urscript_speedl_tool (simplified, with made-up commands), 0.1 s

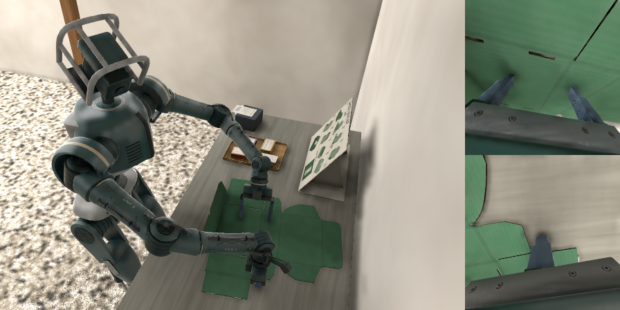R 110 1123 744, 1 100 0, -17 0 -99, 0. L 113 1118 1039, -8 86 -50, 99 0 -17, 100. Base. Camera 1136, 1 62 79, 100 -2 0

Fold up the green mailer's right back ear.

right: speedl(in_tool([0.000, 0.000, 0.000, 0.00, 0.00, 0.00]), a=5)
right: rq_move(255)
left: speedl(in_tool([0.000, 0.000, 0.000, 0.00, 0.00, 0.00]), a=5)
left: rq_move(23)
set_base([0.000, 0.000, 0.00])
